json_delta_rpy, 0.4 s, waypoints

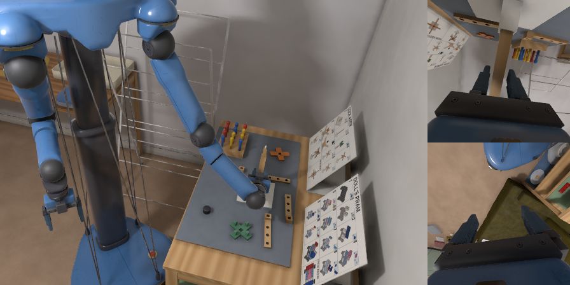R 225 -236 941, 14 -2 -99, 14 99 0, 94. L 357 553 922, -67 69 -26, -72 -70 0, 38. Base. Camera 1166 -314 2004, -63 46 -63, 55 83 7

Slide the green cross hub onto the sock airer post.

{"right": {"position": {"x": 0.1, "y": 0.1, "z": 0.2}}, "left": {"position": {"x": 60.3, "y": -66.6, "z": 13.9}, "rotation": {"roll": -5.4, "pitch": -3.0, "yaw": -4.5}}}
